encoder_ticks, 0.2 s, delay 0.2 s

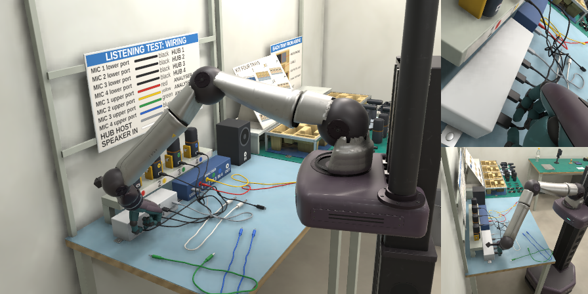R joints 10 79 31 64 112 -74 -27, 622 -35 31, 8 4 -100, -33 -94 -6, 2, tips 17 35 107, 18 59 108, 6 43 70, -10 41 62, -21 39 57. Torso joints 775. Base. Camera 61 1009 729, 26 -90 -35, -96 -27 -4
2160,2944,2406,2779,3317,1209,1735,2,17,35,107,18,59,108,6,43,70,-10,41,62,-21,39,57,775,0,0,2048

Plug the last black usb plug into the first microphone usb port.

2162,2937,2408,2783,3320,1205,1733,6,18,31,106,17,62,108,6,43,73,-10,41,66,-21,39,59,775,0,0,2048
